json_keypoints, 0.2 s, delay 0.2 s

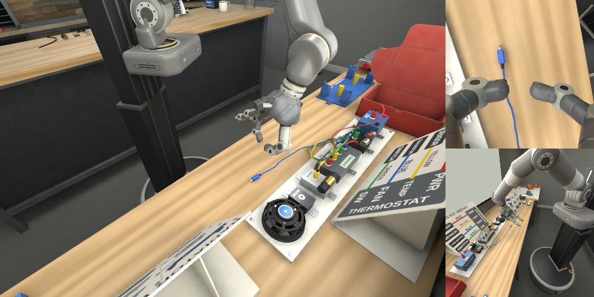R 498 -242 933, -31 -17 -94, -66 75 8, 23, tips 0 -24 158, 30 125 157, 0 22 160, -30 123 158. Base. Camera 544 -732 1356, -25 70 -67, 95 29 -5
{"arm": {"points": [535.2, -221.7, 1045.8, 512.3, -258.1, 931.7, 484.0, -226.0, 935.2], "thumb": [0.0, -24.3, 158.1], "index": [30.3, 124.5, 157.0], "middle": [0.0, 21.9, 159.7], "ring": [-30.3, 123.2, 158.4]}, "base": [0.0, 0.0, 0.000]}

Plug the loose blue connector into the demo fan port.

{"arm": {"points": [536.5, -238.2, 981.2, 509.5, -290.7, 874.6, 476.6, -263.3, 878.0], "thumb": [0.0, -24.4, 157.6], "index": [30.3, 124.8, 156.8], "middle": [0.0, 22.1, 159.8], "ring": [-30.3, 124.9, 156.8]}, "base": [0.2, 0.0, 0.000]}
